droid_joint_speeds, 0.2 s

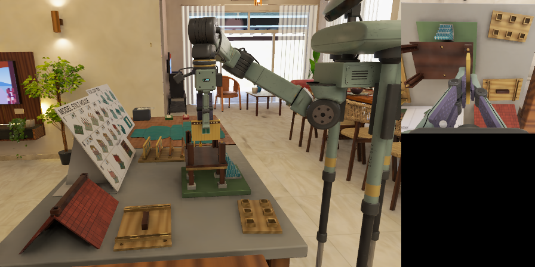R joints 29 118 -76 91 -61 102 68, 671 194 217, -1 0 -100, -1 100 0, 5. Torso joints 581. Base. Camera 742 996 384, -7 -97 -24, -100 7 -2

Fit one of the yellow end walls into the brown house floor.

[0.00, 0.00, -0.02, 0.03, -0.02, -0.02, 0.02, 1.00, 0.000, 0.000, 0.000, 0.00]
